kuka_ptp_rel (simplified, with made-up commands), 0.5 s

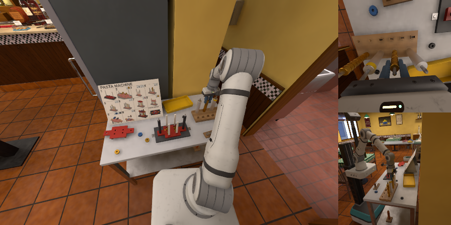R joints 17 37 91 0 52 -27, 623 -169 136, 0 0 -100, -17 98 0, 23. Torso joints 532. Base. Camera 2 147 721, 66 -3 -75, -4 -100 0

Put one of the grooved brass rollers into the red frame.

PTP_REL {A1 -0.19, A2 -4.49, A3 -1.06, A4 0.00, A5 5.51, A6 0.18}
GRIP(13.7)
